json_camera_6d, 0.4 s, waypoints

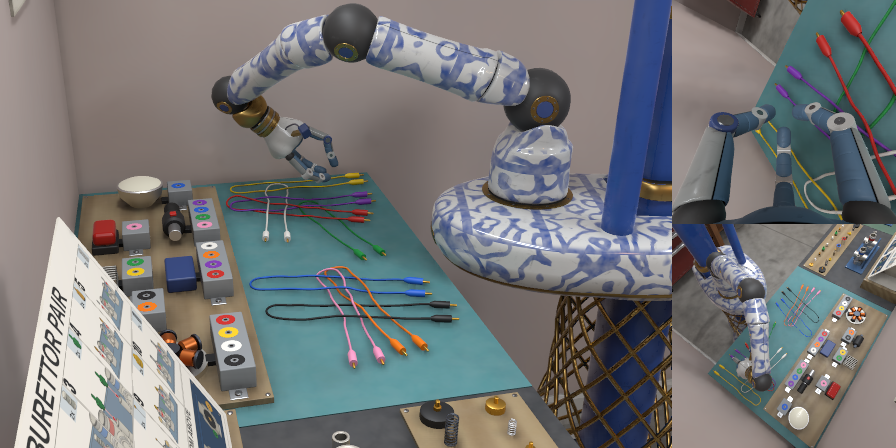R -22 -114 1701, 73 54 42, -65 74 17, 24, tips 0 -20 147, 17 9 147, -17 10 147. Base. Camera 1476, 1 -91 -41
{"arm": {"position": [-0.022, -0.114, 1.701], "rotation": [0.217, 0.397, -0.892, -0.652, 0.739, 0.171], "gripper": 0.024, "thumb": [0.000, -0.020, 0.147], "index": [0.017, 0.009, 0.147], "middle": [-0.017, 0.010, 0.147]}, "base": [0.000, 0.000, 0.000]}

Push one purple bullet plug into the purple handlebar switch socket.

{"arm": {"position": [0.031, -0.072, 1.737], "rotation": [0.200, 0.399, -0.895, -0.654, 0.734, 0.181], "gripper": 0.024, "thumb": [0.000, -0.020, 0.147], "index": [0.018, 0.010, 0.147], "middle": [-0.017, 0.010, 0.147]}, "base": [0.000, 0.000, 0.000]}
